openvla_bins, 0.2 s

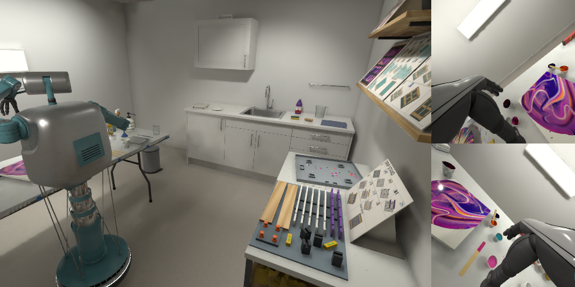R -1073 -113 1817, -2 93 36, -95 -13 29, 96, tips 15 -12 123, 21 106 124, 4 106 125. L -1268 -183 1413, -2 93 36, 95 13 -29, 96, tips 15 12 123, 21 -106 124, 4 -106 125. Base. Camera 738, 3 -93 -36

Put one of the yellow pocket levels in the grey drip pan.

128 128 128 128 128 128 255 128 128 128 128 128 128 128 128 128 128 128 128 128 128 128 255 128 128 128 128 128 128 128 128 128 97 107 109
